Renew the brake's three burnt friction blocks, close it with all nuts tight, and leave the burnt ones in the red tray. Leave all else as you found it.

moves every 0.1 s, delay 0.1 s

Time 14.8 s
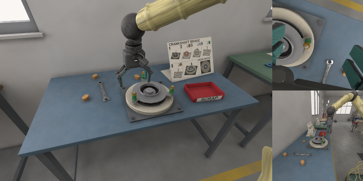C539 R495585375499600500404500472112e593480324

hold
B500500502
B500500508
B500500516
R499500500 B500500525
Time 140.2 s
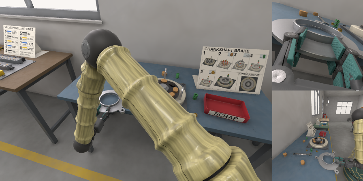C539 R449650393527500596596500473049e474537347

R499502498
R498502494e499501500
R496502487e497502499
R494502478e494501496
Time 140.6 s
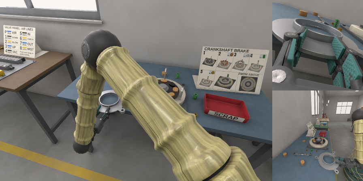C539 R448650392527500596596500473049e473538346

R492502471e490503493
R492502472e490503493
R493502478e492501494
R496501486e496500497
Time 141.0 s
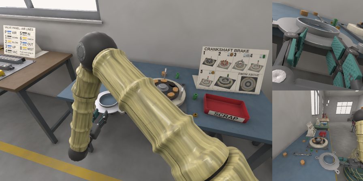C539 R446650383527499596596500473049e470539345

hold
hold
hold
R501500501
hold
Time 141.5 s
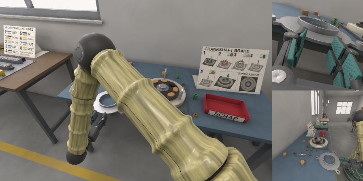C539 R445650380527500596596500473049e469539344

R500495500
R500487498
R499474497e507476496
R499460495e512464493
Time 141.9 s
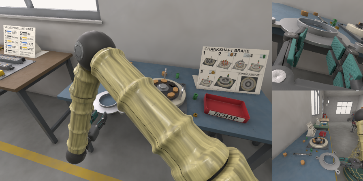C539 R445648380527500596596500473049e470537343

R500452496499500501500e518456492
R504451498498501503500e525454493
R511459503496502507500e535459501
R519472509494502512500e546467511
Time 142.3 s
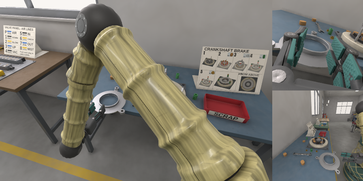C539 R446629378527502596596502473049e477519340

R526482515493502517500e554475518
R529488516494503519500e557480520
R530489516494503519500e558483518
R530490517495503520500e561486516
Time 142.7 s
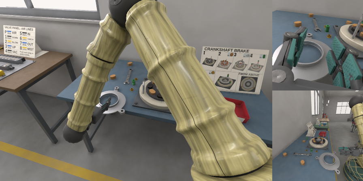C539 R455620383528517595593520469049e499507346

R531490517494505520500e564488514
R533491518493507520500e569491513
R533490518493507520500e572494511
R534491518493507520500e573497508
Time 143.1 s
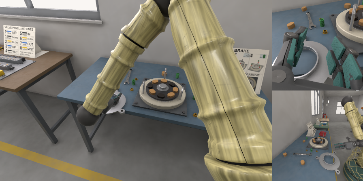C539 R469616391527534590581544460049e527502353

R534491518493508520500e574500505
R534492518493510520500e573504502
R535493519492511520500e573508498
R537493520491512520500e574510495
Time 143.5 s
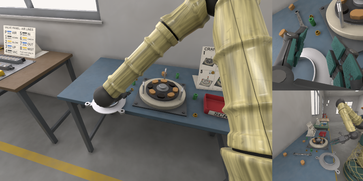C539 R483612398524551583559560446049e558502355

R538493520491513520500e572513492
R537493520491514520500e568516490
R538494520491516520500e564519488
R540494521490518519500e559521487
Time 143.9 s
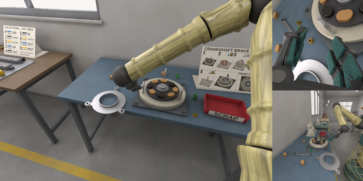C539 R499609407521568570527565429049e589508352

R542496522489519518500e554522486
R542496523489520518500e549523486
R542496523489521518500e543523486
R545496524488523516500e536522488
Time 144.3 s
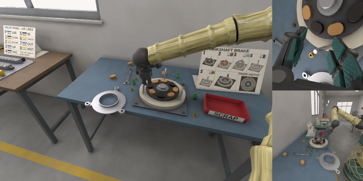C539 R517607417517583552488554417049e612517346

R546497524487525515500e529520490
R546498525486526514500e524519492
R547498525486527513500e517517495
R547498525485528510500e510514499
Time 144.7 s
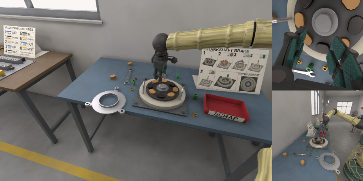C539 R537606427510595529447530421049e626527341

R544503523485526508500e504513503
R538511520487522507500e501514506
R528523515491517505500e501515506
R516536508495510503500e500517508
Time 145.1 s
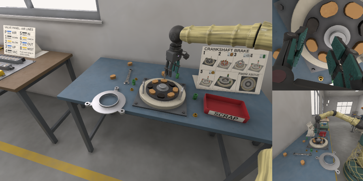C539 R556607437503600505418505443049e629533342

R506539504498504501500e499515507
R501530501e499510505
R499517499e500506503
R499506498
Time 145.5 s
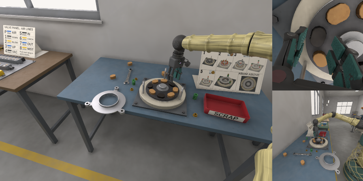C539 R560622440500600499413499451049e629539345

hold
hold
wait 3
R499499499
hold
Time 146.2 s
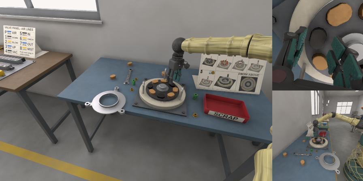C539 R560624440500600500413500450049e629540345

hold
hold
Re497494500
Re491481499
Re486472499
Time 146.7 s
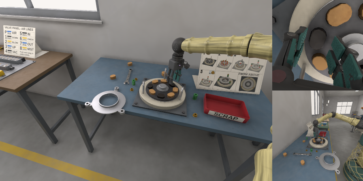C539 R560624440500600500413500450049e628539345

R499497499e483469499
R500498499e481469499
Re479470499
R500499500e477470499
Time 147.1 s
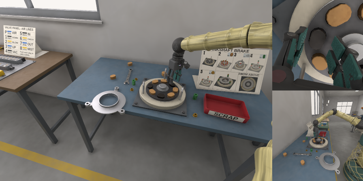C539 R560624440500600500413500450049e619523345

Re474470500
Re473471500
Re472473500
Re470475500
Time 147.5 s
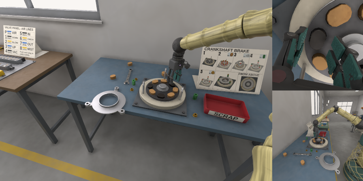C539 R560624440500600500413500450049e611514345

R499498500e468476500
Re467477500
Re467479501
Re467482501
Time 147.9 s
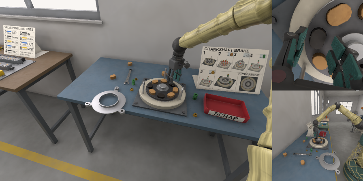C539 R560624440500600500413500450049e598503345

Re466483501
Re466485501
Re465487501
Re465489501
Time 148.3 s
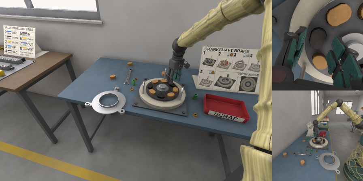C539 R560624440500600500413500450049e584496345

R500499500e468491501
Re480495500
hold
hold
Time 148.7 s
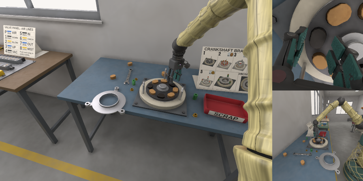C539 R560624440500600500413500450049e572493346

hold
hold
R499504499
R499509499
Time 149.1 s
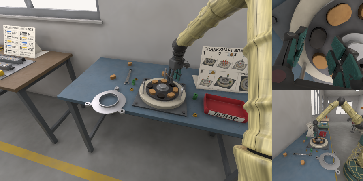C539 R560624440500600500413500450049e571493346

R499514500
R500515500
R500513500
R500509499
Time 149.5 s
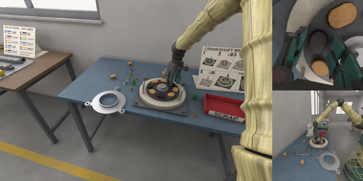C539 R560630440500600500413500450049e571495348

R499504499
hold
R499499500
R499499500501500500460
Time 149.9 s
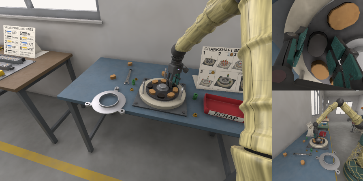C539 R560632440500600500413500450049e571496349

R499500500501500500460
R500500500500500500460
R500499500500500500464
hold
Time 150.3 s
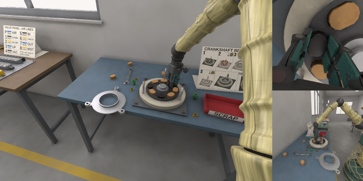C539 R560632440500600500413500450032e571496349

hold
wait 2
R499491500
R500481499
R504469497
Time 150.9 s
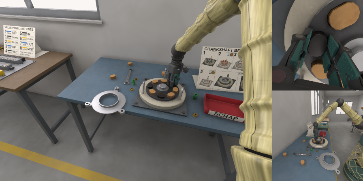C539 R560631440500600500413500450032e571496348

R509463493500498500500
R522470486500494500500
R535484478499492500500
R544495474499490500500
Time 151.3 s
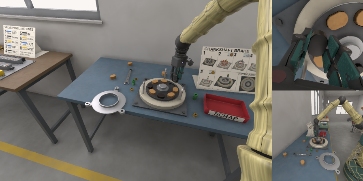C539 R565617437500600501415501447032e576488341

R547499472499489500500
R547499471499489500500
R547499470500489499500
R547499470500489499500
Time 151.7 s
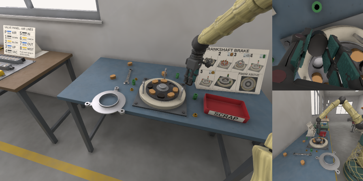C539 R584616425499600500425500434032e592485330

R548499470499489500500
R548499471499489500500e540502471
R548500471499489499500e538502471
R548499471499489499500
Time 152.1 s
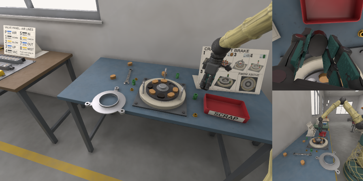C539 R605616413499600501436500423032e609484318

R546498471500489499500
R546499471500489499500e522500472
R547500471499489499500e507494480
R544503472499489500500e494490491
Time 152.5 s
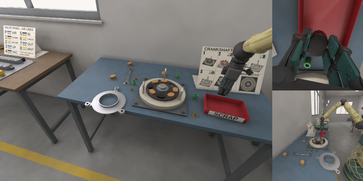C539 R626616400500600501450501413032e623485305

R539507476499490499500e488490500
R527522483500494499500e483497517
R516537491500497499500e486507528
R507544497e497516528
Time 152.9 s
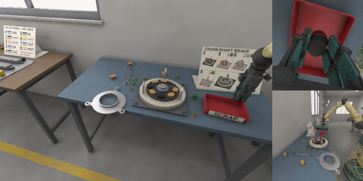C539 R642621391499600500463500407032e620483305

R502541499e505519523
R500530499e505515516
R498517499
R497506500
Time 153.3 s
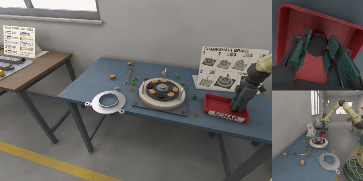C539 R644639389500600500463500407032e620490314

R497500500
hold
hold
R500500500500500500514
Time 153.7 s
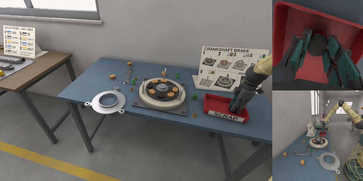C539 R643641389500600500463500407032e620490316

hold
hold
hold
R499497499
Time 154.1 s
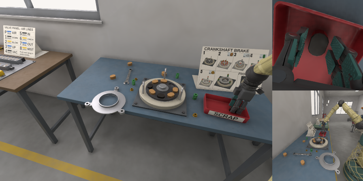C539 R643641389500600500463500407046e620491316

R499491500
R499484500
R495478503500502500500
R489476506500505500503
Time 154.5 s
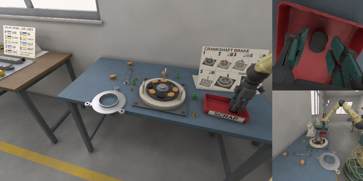C539 R643638389500600500463500407046e620489314

R477484515500507500500
R467494523500508500500
R461500528500508500500
R458500529500508500500
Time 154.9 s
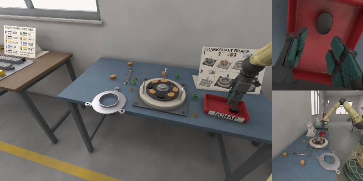C539 R633631397500600500453500412046e609485320

R456499529500509500500
R455499530500509500500
R456500533501509500500
R458500534501509500500
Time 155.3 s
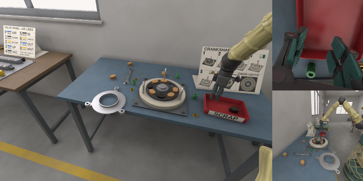C539 R616631409501600500444500417049e598486329

R460499535501508501500
R461499536500508501500
R463499539500509500500
R465500541501509500500
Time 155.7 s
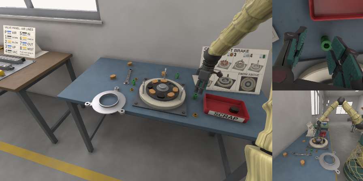C539 R599631424500600500433500425049e584490339

R468500542501509500500
R471499543501509500500
R473499545501509500500
R474500546501509500500e474527524
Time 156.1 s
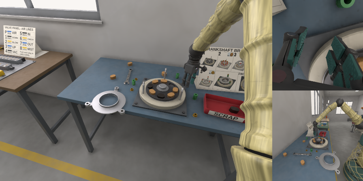C539 R585631442501600499424500435049e571498350

R474500547501509500500e475530524
R474500547501508500500e478533523
R475499546501508500500e480536523
R476500546501509500500e481539522
